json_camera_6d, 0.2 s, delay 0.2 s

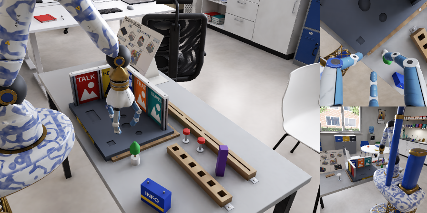R -133 61 999, -3 83 55, 76 38 -53, 59, tips 0 -38 146, 32 19 146, -32 19 146. Base. Camera 735, 2 -84 -54
{"arm": {"position": [-0.133, 0.061, 0.999], "rotation": [0.646, -0.400, 0.650, 0.762, 0.378, -0.526], "gripper": 0.059, "thumb": [0.000, -0.038, 0.146], "index": [0.032, 0.019, 0.146], "middle": [-0.032, 0.019, 0.146]}, "base": [0.000, 0.000, 0.000]}

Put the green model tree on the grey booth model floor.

{"arm": {"position": [-0.088, 0.095, 0.973], "rotation": [0.612, -0.416, 0.673, 0.791, 0.341, -0.508], "gripper": 0.059, "thumb": [0.000, -0.038, 0.146], "index": [0.033, 0.019, 0.146], "middle": [-0.032, 0.019, 0.146]}, "base": [0.000, 0.000, 0.000]}
